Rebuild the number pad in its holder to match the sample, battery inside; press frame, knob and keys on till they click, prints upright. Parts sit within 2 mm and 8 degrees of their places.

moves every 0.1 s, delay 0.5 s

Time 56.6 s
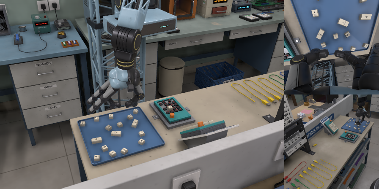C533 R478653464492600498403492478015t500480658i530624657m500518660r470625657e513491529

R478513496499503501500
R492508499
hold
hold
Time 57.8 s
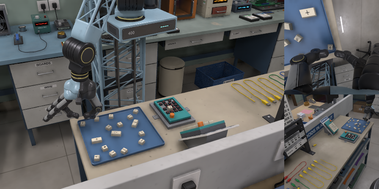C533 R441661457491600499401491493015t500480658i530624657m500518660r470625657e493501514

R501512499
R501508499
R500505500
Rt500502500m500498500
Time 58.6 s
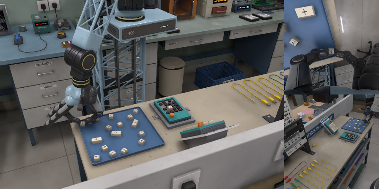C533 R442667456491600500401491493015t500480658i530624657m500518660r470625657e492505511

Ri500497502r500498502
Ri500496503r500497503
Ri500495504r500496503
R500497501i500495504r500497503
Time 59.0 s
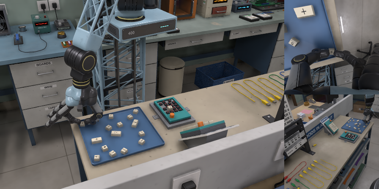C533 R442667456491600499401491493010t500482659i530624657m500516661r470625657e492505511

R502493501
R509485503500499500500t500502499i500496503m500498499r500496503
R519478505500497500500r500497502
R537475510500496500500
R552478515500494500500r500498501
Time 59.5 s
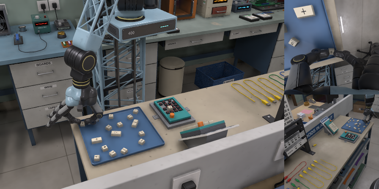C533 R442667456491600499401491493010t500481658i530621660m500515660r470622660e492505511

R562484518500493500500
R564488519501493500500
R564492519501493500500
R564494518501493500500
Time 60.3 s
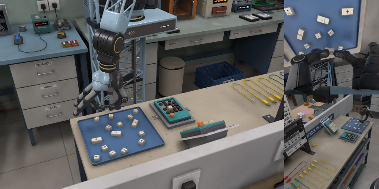C533 R469655464491600498402491482010t500481658i530616664m500515660r470615664e508492526

R562504518501493499500
R557506517500494500500
R542508513500495500500
R526509508
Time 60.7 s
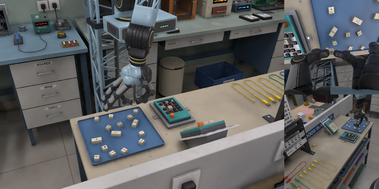C533 R495653471491600497404491472010t500481658i530616664m500515660r470615664e522488536

R511506502
R503502500
hold
hold
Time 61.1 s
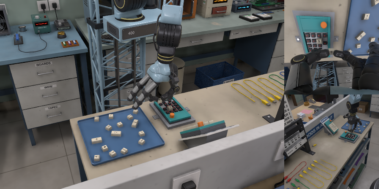C533 R523654479491600496408491463010t500481658i530616664m500515660r470615664e538489546

hold
hold
hold
hold
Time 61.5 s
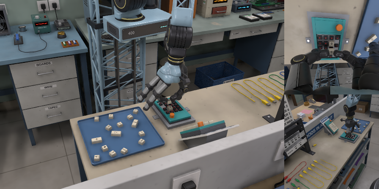C533 R528657481492600497408491461010t500481658i530616664m500515660r470615664e539490545

R500502500
R500504500500501500500
R500507500
R500509500500501500500t500501500
R500509500m500499500
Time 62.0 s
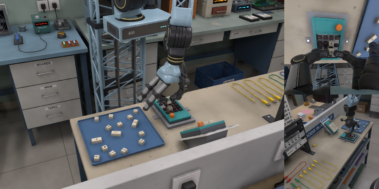C533 R528657481492600497408491461010t500481658i530616664m500515660r470615664e539490545

R500506500t500499500m500501500
R500503500
Rt500498500m500502500
R500501500i500504497m500503500r500504497
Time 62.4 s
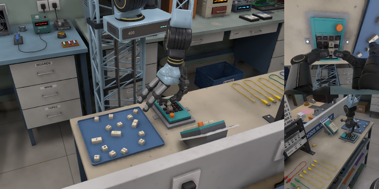C533 R528659480492600497408491463010t500481658i530616664m500515660r470615664e540491544

Ri500506495r500506495
Ri500507494r500507494
Ri500506495r500506495
R500499500
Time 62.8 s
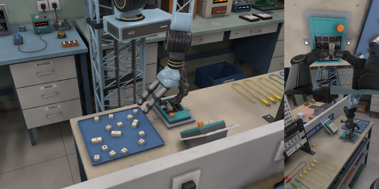C533 R528661481492600497408491463012t500481658i530616664m500516660r470615664e540492542

R500496500
R499493500r500501499
R495494498
R491497497
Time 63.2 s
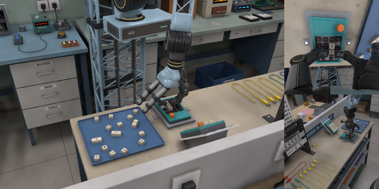C533 R528661481492600497408491463015t500480658i530621659m500518660r470621659e540493542

R489500496r500501500
R489501496
R493504497
R498506499
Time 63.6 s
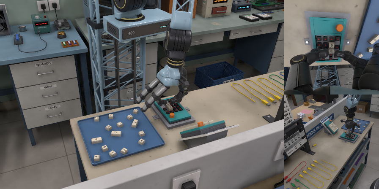C533 R528659480492600496408491463015t500480658i530624657m500518660r470624657e540492543

R500507500
R499506500
hold
R499504500
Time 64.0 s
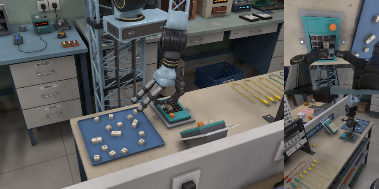C533 R523659479492600497408491463015t500480658i530624657m500518660r470626656e537491542

Rt500498503
hold
Rt500498504
R499501500
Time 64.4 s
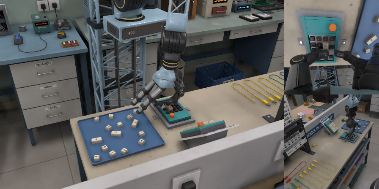C533 R523661479492600497408492463014t500481656i530624657m500518660r470625657e537492540

R498498499500499501500t500497504
R492491496500492501500t500497504
R485485492500483500500
R476484488500474500500t500500499
R471487485500467500500t500501498
R469492484500465500500
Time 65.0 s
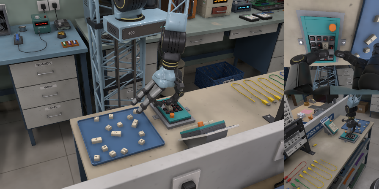C533 R523660479492600497408492463015t500480657i530624657m500518660r470625657e536492540

R470494485499466500500t500501499
R471497486499467500500
R472498485500468500500
R471499485500468499500
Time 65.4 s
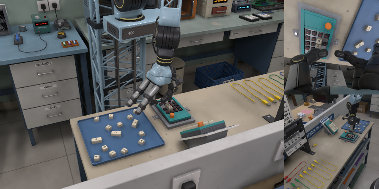C533 R515655474493600495426491433017t500478659i530624657m500518660r470625657e525487539

R471501485500468499500
R471502486500468500500
R472503485500468500500
R472506485500468500500
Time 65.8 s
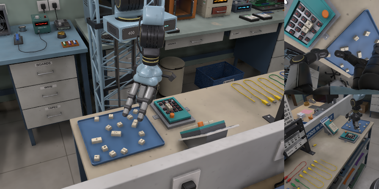C533 R504653469496600492461491409016t500479658i530624657m500518660r470625657e512485536

R470509485500468499500
R473512485500469499500
R479514489500477499500
R487514494500486500500
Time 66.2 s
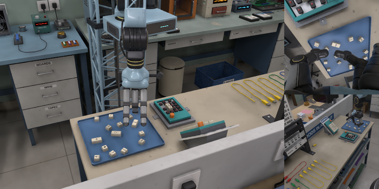C533 R491654462501600491512491401016t500479658i530624657m500518660r470625657e489486529

R495509497499494500500
R499503499499498500500
hold
hold
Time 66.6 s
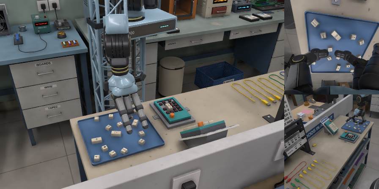C533 R481658457504600493549492413016t500479658i530624657m500518660r470625657e476490525

hold
hold
hold
R500503500
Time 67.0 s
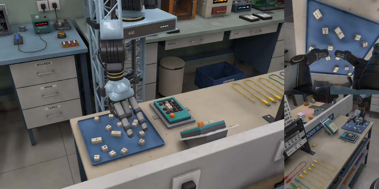C533 R479661456505600493556491418016t500479658i530624657m500518660r470625657e470494522

R500506500
R500510501
R500512501500501500500
R500512501
R500509500
R500505500
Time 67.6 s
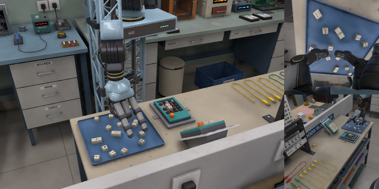C533 R479662456505600493556491418016t500479658i530624657m500518660r470625657e470494522

Rt500502500m500498500
R501501500t500505500m500495500
Rm500495500
R500501500t500505500m500495500
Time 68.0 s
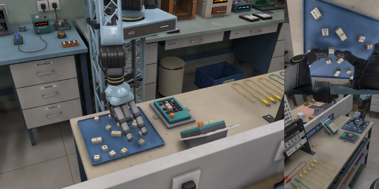C533 R479666456505600493555491417016t500479658i530624657m500518660r470625657e470496520

Rt500500499m500499499
Ri500497503m500497498r500498502
Ri500495504r500497503
R500500501i500494505r500496503
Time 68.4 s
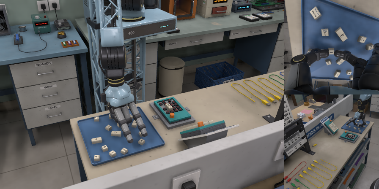C533 R479667456505600493555491417011t500481658i530624657m500516660r470625657e470497519

R500497501i500494505m500498499r500497503
R501493501500499500500
R506483502500495500500t500502499i500497502r500496503
R514475504500489500500r500497502
R529472509500476500500
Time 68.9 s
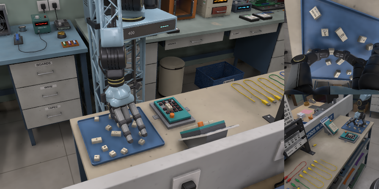C533 R479667456505600493555491417010t500482658i530622659m500515660r470623658e470498519

R543476513500464500500r500498501
R550483516500458500500
R552488516500457500500
R552494516501457500500
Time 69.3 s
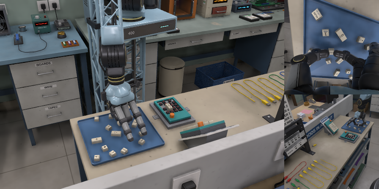C533 R480664456505600493558491419010t500481658i530616664m500515660r470620661e470495521

R552498516501457500500
R551503516501458500500
R547506514500462499500
R535509510500472499500
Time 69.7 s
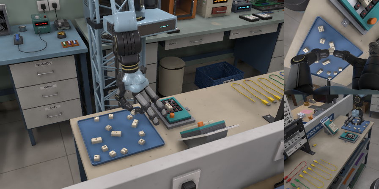C533 R498654462508600496591491459010t500481658i530616664m500515660r470616664e472489527

R520510506500483499500
R509507503500492500500
hold
hold
